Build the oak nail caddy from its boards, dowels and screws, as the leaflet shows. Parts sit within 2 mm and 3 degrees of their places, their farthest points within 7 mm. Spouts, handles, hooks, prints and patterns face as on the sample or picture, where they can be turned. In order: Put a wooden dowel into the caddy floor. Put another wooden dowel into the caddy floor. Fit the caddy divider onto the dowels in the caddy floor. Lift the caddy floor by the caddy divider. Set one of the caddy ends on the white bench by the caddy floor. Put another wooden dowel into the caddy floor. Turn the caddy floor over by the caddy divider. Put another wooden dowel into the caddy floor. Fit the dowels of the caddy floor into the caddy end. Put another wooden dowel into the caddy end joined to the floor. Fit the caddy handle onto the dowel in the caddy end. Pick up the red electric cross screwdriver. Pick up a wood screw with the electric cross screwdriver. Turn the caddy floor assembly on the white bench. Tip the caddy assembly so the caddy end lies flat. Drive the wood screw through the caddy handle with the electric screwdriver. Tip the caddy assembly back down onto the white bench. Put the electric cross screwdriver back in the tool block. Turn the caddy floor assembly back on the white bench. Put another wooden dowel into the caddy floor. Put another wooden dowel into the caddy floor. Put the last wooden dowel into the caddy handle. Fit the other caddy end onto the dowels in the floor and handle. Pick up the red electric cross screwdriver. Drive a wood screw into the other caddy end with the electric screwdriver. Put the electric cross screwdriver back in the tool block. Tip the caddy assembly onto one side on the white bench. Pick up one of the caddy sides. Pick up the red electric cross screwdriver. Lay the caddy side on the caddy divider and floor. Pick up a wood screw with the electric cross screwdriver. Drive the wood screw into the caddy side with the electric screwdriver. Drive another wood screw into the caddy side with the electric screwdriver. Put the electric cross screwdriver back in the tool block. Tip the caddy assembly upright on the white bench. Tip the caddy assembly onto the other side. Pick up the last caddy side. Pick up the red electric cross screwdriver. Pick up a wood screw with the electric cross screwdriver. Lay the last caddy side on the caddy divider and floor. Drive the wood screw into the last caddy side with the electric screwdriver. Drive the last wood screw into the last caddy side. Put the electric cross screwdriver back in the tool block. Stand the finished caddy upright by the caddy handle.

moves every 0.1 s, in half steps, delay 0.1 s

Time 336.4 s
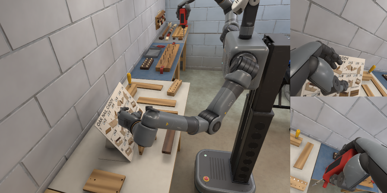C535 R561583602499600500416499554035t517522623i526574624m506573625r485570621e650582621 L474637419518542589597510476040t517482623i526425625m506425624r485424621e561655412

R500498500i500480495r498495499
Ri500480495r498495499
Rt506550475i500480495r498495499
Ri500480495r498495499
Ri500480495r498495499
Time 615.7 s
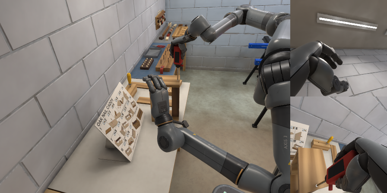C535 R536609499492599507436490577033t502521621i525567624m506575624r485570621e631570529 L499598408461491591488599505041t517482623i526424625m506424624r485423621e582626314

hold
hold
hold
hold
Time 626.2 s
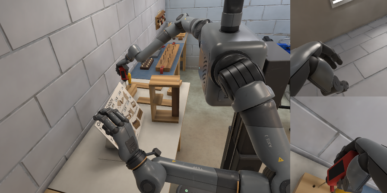C535 R445663563492600505411491545032t498521620i525565624m506574625r485571621e553580549 L462598360420491560488599498041t517482623i526424625m506424624r485423621e582626319

hold
hold
hold
hold
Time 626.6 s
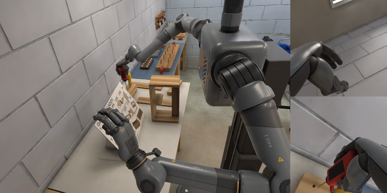C535 R445663563492600505411491545032t498521620i525565624m506574625r485571621e553580549 L462598360420491560488599498041t517482623i526424625m506424624r485423621e582626319

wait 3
R500498500499500503500
R499502498497500503500
R499506498495500504500i498475489r501493499
R498508496494498505500
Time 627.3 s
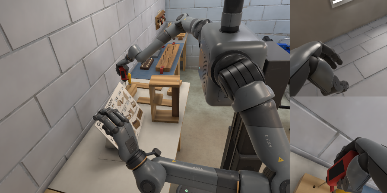C535 R444664563490599503411490545032t498521620i525565624m506574625r485571621e553580549 L462598360420491560488599498041t517482623i526424625m506424624r485423621e582626319

R498510496
R499510498499500503500
R500510500
R500514500
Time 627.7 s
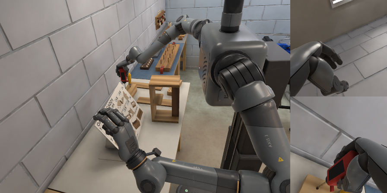C535 R444666563488599500411489544032t498521620i525565624m506574625r485571621e553582549 L462598360420491560488599498041t517482623i526424625m506424624r485423621e582626319

R501520497
R502526499
R500532500
R500534500
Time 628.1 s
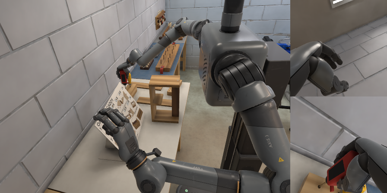C535 R444672563488599500411489544032t498521620i525565624m506574625r485571622e552587548 L462598360420491560488599498041t517482623i526424625m506424624r485423621e582626319

R500534500
R500530500
R500524500
R500518500
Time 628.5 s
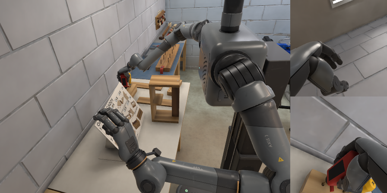C535 R444679563488599500411489544032t498521620i525565624m506574625r485571622e551592547 L462598360420491560488599498041t517482623i526424625m506424624r485423621e582626319

R500512500
R500506500501500502500
hold
hold
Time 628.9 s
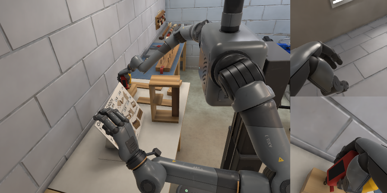C535 R444682563488599500411489545032t498521620i525565624m506574625r485571622e551594546 L462598360420491560488599498041t517482623i526424625m506424624r485423621e582626319

hold
R498502501500500500500t513539489i499481492m500485495r501494499
Rt504514498i500493498m500495499r500498500
Rt500499500i500501500m500501500r500501500
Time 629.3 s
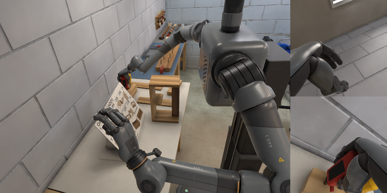C535 R444682563488599500411489545033t497520620i525565624m506574625r485571622e550594546 L462598360420491560488599498041t517482623i526424625m506424624r485423621e582626319

Ri500502500r500502500
Rt501499500i500502500m500502500r500502500
Rt501499500i500502500m500502500r500503500
Rt504495500i501506500m500506500r499506500
Rt512490502i501512501m500512500r499511499
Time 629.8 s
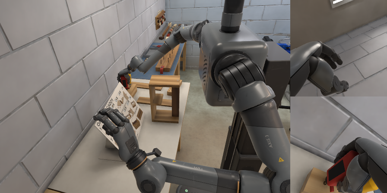C535 R444682563488599500411489545039t498517620i525568624m506577625r485574622e551594546 L462598360420491560488599498041t517482623i526424625m506424624r485423621e582626319

Rt516487503i502517501m500515500r499514499
Ri501515501
Rt508496501m500504499r500505500
Rm500499500
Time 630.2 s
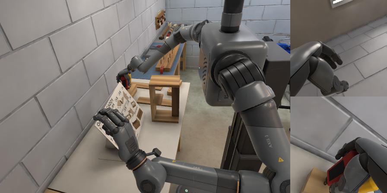C535 R444682563488599500411489545066t512505623i527584625m506591625r484587621e551595546 L462598360420491560488599498041t517482623i526424625m506424624r485423621e582626319

Rm500496500
Rt501501500
hold
hold
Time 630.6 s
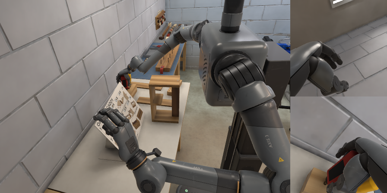C535 R444682563488599500411489545066t516505624i527587625m506588625r484588621e551595546 L462598360420491560488599498041t517482623i526424625m506424624r485423621e582626319

Rt501501501
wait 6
R502496499
R502490499
R503480501e501476506
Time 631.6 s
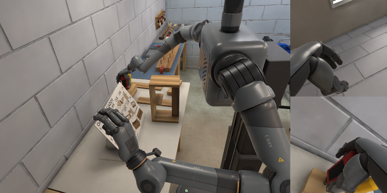C535 R444682562488599500411489545065t517506624i527587625m506588625r484588621e551594546 L462598360420491560488599498041t517482623i526424625m506424624r485423621e582626319

R503468501e504468509
R504452500
R508438499
R508424499
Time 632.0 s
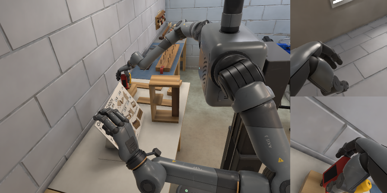C535 R445673563487599500411489545065t517506624i527587625m506588625r484588621e552588548 L462598360420491560488599498041t517482623i526424625m506424624r485423621e582626319

R506416499
R504408498
R502408499
R502414499
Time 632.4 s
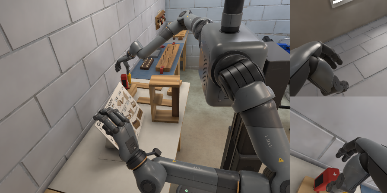C535 R446654562487599500411488545065t517506624i527587625m506588625r484588621e557576550 L462598360420491560488599498041t517482623i526424625m506424624r485423621e582626319

R500426500
R500448500
R500468500
R500486500
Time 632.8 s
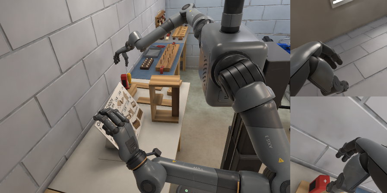C535 R447640562488599500411489544065t517506624i527587625m506588625r484588621e560566550 L462598360420491560488599498041t517482623i526424625m506424624r485423621e582626319

hold
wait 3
R500500500
R498502501
hold
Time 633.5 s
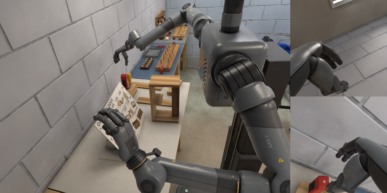C535 R446639562488599500411489544065t517506624i527587625m506588625r484588621e560566550 L462598360420491560488599498041t517482623i526424625m506424624r485423621e582626319

hold
hold
B499500496
B496500483
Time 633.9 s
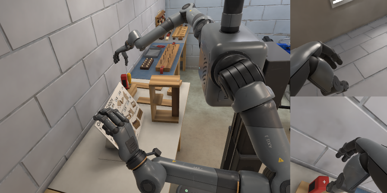C535 R447640563488599500411489545065t517506624i527587625m506588625r484588621e561566550 L462599360421491560488599498041t517482623i526424625m506424624r485423621e582626319

B493500466
R507498506 L504498505 B489500450
L505496506 B487501441
B486501438
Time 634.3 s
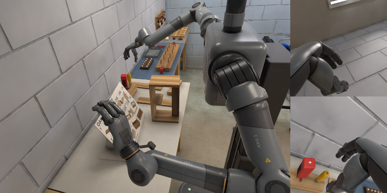C535 R473640581488599502419489557065t517506624i527587625m506588625r484588621e584566551 L458599378430491571488599500041t517482623i526424625m506424624r485423621e571626319

R504498500 L503498501 B486501440
B487501446
B489500455
R495500497 B493500468
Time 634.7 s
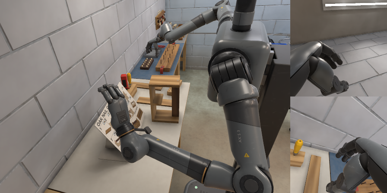C535 R509639596488599504430489570065t517506624i527587625m506588625r484588621e613566548 L459598400443491582488599502041t517482623i526424625m506424624r485423621e559627322

L497502497 B497500484
R492502500 L497502497
hold
R496500498
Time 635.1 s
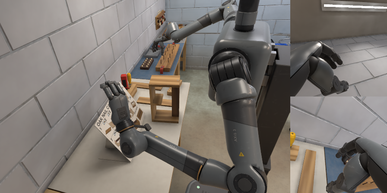C535 R513640597488599504431489572065t517506624i527587625m506588625r484588621e616566547 L460598402445491583488599502041t517482623i526424625m506424624r485423621e558626322

hold
L503498500
hold
hold
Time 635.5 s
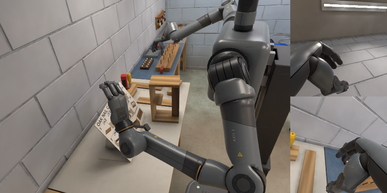C535 R513639598488599505432489572065t517506624i527587625m506588625r484588621e616566547 L459598402446491583488599502041t517482623i526424625m506424624r485423621e558626322

hold
hold
hold
R501504499 L501504499
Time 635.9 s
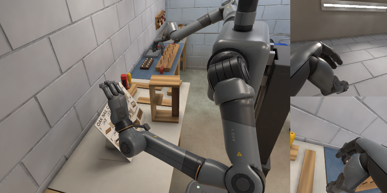C535 R513640598489599504432489572065t517506624i527587625m506588625r484588621e617566547 L459598403446491584488599502041t517482623i526424625m506424624r485423621e558626323

R501516499e500516500 L501516499e500516500
R500532500e500534500 L500530500e500534500
R499544501e500544500 L499542501e500544500
R499550501e499546501 L499552501e500544500
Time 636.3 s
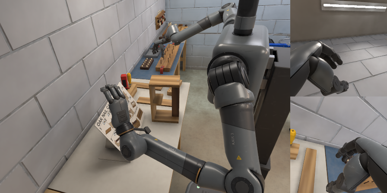C535 R514646598489599504432489572065t517506624i527587625m506588625r484588621e617573547 L459605403446491584488599502041t517482623i526424625m506424624r485423621e558632323

R500550500e499546501 L500552500e500544500
R500546500e500544500 L500546500e500544500
R501540499e500542500 L503540500e500542500
R501540499e500542500 L503540500e500542500
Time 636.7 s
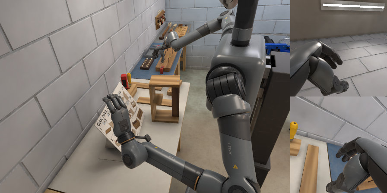C535 R514657598488599504432489572065t517506624i527587625m506588625r484588621e616582548 L459615403446491584488599503041t517482623i526424625m506424624r485423621e558642323

R500542500e500542500 L500542500e500542500
R499542501e500542500 L499542499e500542500
R500540500e500542500 L500540500e500542500
R500536500e501540499 L500536500e500542500
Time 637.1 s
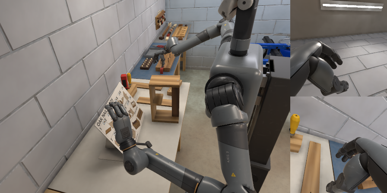C535 R513666598489599504432489572065t517506624i527587625m506588625r484588621e616592548 L459625403446491584488599502041t517482623i526424625m506424624r485423621e558651323

R500526500e501534499 L500526500e499538499
R500512500 L500512500e499522499
hold
hold
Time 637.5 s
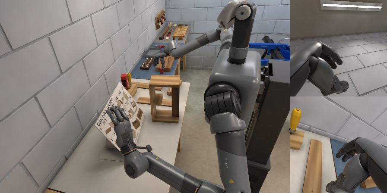C535 R513669598488599505432489572065t517506624i527587625m506588625r484588621e617596547 L459628403446491584488599503041t517482623i526424625m506424624r485423621e558657323

hold
hold
R503500494500498503500t500499500m500498500r500498500
R504498490498494507500t500505500i499494500m500493500r501493500
R509494483500490514500t500510500i499489500m500488500r501488500
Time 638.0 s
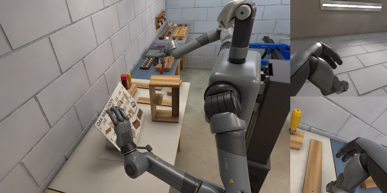C535 R514669597488599504431488572065t517506624i527587625m506588625r484588621e617596547 L459628403446491584488599502041t517482623i526424625m506424624r485423621e558656323

R512492475500486520500m500489500r501489500
R515494472500484520500t500509500i500496500m500495500r500495500
R513494473498484518500t500502500i500497500m500497500r500498500
R509494475498484518500t500503500r500499500
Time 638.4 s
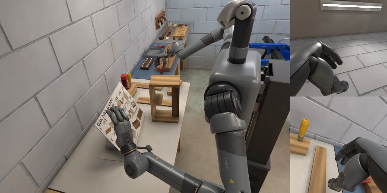C535 R515668593475597503427479565045t517515624i526577625m506576625r485576621e623593545 L459628403446491584488599503041t517482623i526424625m506424624r485423621e558656323

R506496477498486516500t500501499i500496499
R507502479497490511500t501509498i499493499m500497499
R507502482497490511500t500501500i500500499m500500499
R509498486498492510500i500502500m500501500
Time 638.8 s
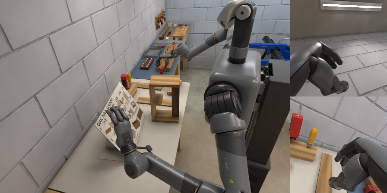C535 R517667587464593499423472557038t517519623i526573624m506574625r485575621e628594543 L459628403446491584488599502041t517482623i526424625m506424624r485423621e558656323

R509496489498492510500
R507496485498490513500
R512496475500484520500
R518492466500480525500e551600470
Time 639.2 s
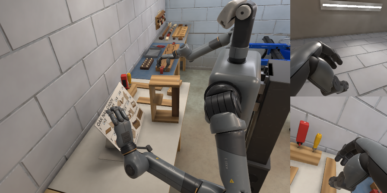C535 R518666584457590495422466552040t517519624i526575624m506575625r485575621e635602541 L459628403446491584488599502041t517482623i526424625m506424624r485423621e558656323

R520490464498478530500e546606461
R519492462498476530500
R515492461498476530500
R513492462497476528500
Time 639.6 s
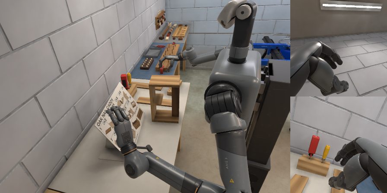C535 R522663575439578485423448538040t517519624i526575624m506575625r485575621e646627531 L459628403446491584488599502041t517482623i526424625m506424624r485423621e558656323

R513492462497476528500
R513492462498476530500
R515494461498476530500
R515494461497478528500
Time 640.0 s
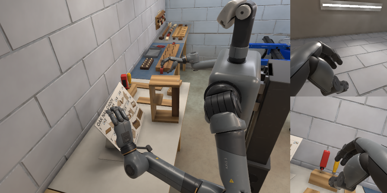C535 R525661566428563472431432525040t517519624i526575624m506575625r485575621e647640524 L459628403446491584488599502041t517482623i526424625m506424624r485423621e558656323

R513494462498478527500
R513492462498476527500
R513492462498476527500
R513494462500476528500
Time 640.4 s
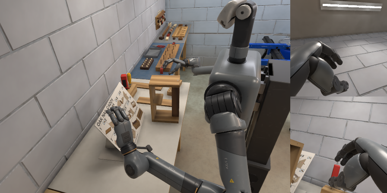C535 R528659557422547458443419515040t517519624i526575624m506575625r485575621e644647520 L459628403446491584488599502041t517482623i526424625m506424624r485423621e558656323

R512494463498476530500
R512494463497476528500
R512494461498476527500
R513494462498476527500
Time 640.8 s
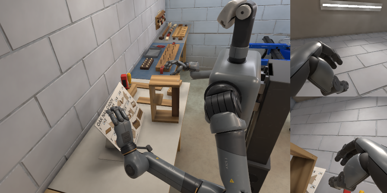C535 R531657548423530444460409507040t517519624i526575624m506575625r485575621e640653519 L459628403446491584488599502041t517482623i526424625m506424624r485423621e558656323

R511494462498476527500
R511494462499476528500
R511492462499476528500
R511492462497476528500
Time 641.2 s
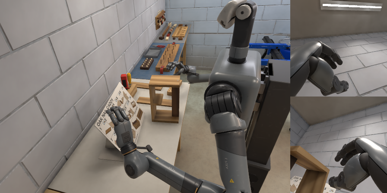C535 R534655540428515432477403502040t517519624i526575624m506575625r485575621e635656518 L459628403446491584488599502041t517482623i526424625m506424624r485423621e558656323

R511492462497476528500
R509494461498476527500
R505492459500478525500
R498494458500482520500
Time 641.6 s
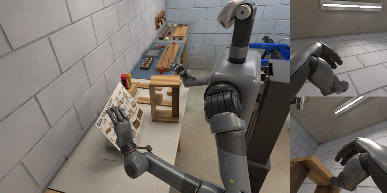C535 R537653530442498419501400502040t517519624i526575624m506575625r485575621e627661518 L459628403446491584488599502041t517482623i526424625m506424624r485423621e558656323

R492494457500486514500e480518488
R488494462500492508500
R489496472
R492498483
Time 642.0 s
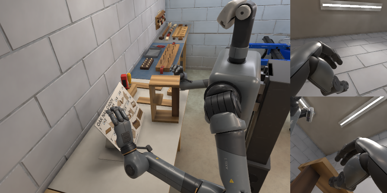C535 R535652521449493414510401502040t517519624i526575624m506575625r485575621e624664516 L459628403446491584488599502041t517482623i526424625m506424624r485423621e558656323

R496500493500500500500
hold
hold
R497500497
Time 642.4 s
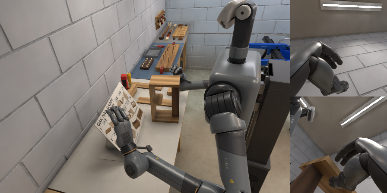C535 R535652520449493414510401502040t517519624i526575624m506575625r485575621e624664515 L459628403446491584488599502041t517482623i526424625m506424624r485423621e558656323

R496498493
R492496486
R489496480
R489498477
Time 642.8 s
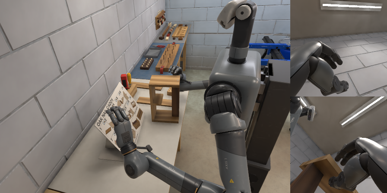C535 R533651517449493414510401502040t517519624i526575624m506575625r485575621e624665515 L459628403446491584488599502041t517482623i526424625m506424624r485423621e558656323

R489498477
R490498481
R492498486
R494500491
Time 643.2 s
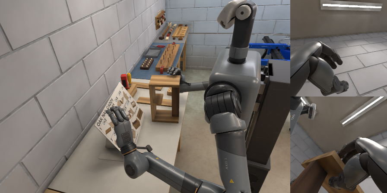C535 R531651513449493414510401502040t517519624i526575624m506575625r485575621e624665513 L459628403446491584488599502041t517482623i526424625m506424624r485423621e558656323

hold
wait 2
Rt500506500i500496500m500495500r500495500
hold
Rt500506500i500496500m500495500r500495500
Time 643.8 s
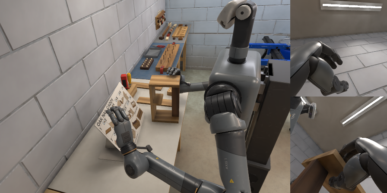C535 R530651513449493414510401502035t517521624i526573624m506573625r485573621e623666513 L459628403446491584488599502041t517482623i526424625m506424624r485423621e558656323

Rt500505500i500496500m500495500r500495500
Rt500505500i500496500m500495500r500495500
Rt500505500i500496500m500495500r500495500
Rt500505500i500496500m500495500r500495500
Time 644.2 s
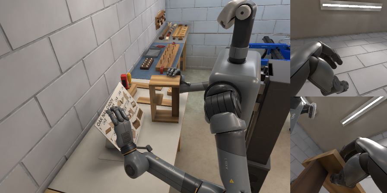C535 R530651513449493414510401502023t517528624i525568624m506567625r486567621e623666513 L459628403446491584488599502041t517482623i526424625m506424624r485423621e558656323

Rt500505500i500496501m500495500r500495500
Rt500505500i500496501m500495500r500495500
Rt500501500i500495500m500495500r500495500
Ri499493500m500495500r500495500
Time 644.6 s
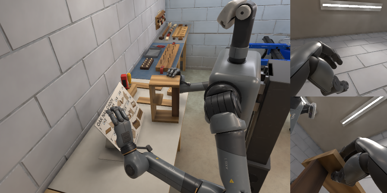C535 R530651513449493414510401502015t517531624i525564625m506562625r486562621e623666513 L459628403446491584488599502041t517482623i526424625m506424624r485423621e558656323

Rt500500499i499493499m500500499r500497500
R499500499t502522492i499489496m500494497r500497499
Rt505541480i498480490m500489494r500494498
Rt508552468i498472485m500484493r501492497
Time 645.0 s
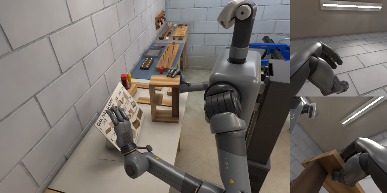C535 R530651512449493414510401502011t517532623i525560625m506559624r486558621e623666513 L459628403446491584488599502041t517482623i526424625m506424624r485423621e558656323

Rt509550468
Rt509549469r501491496
Ri498472485m500485492
hold
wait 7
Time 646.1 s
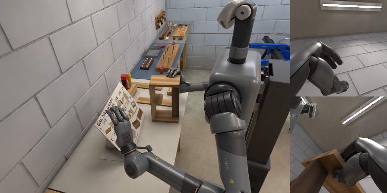C535 R530651512449493414510401502009t516534623i525560625m506559624r486558621e623666513 L459628403446491584488599502041t517482623i526424625m506424624r485423621e558656323

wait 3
R500498497501500501500
R499496490503500500500
R495494480507500499500
R495490469511500497500
R492488460514500497500
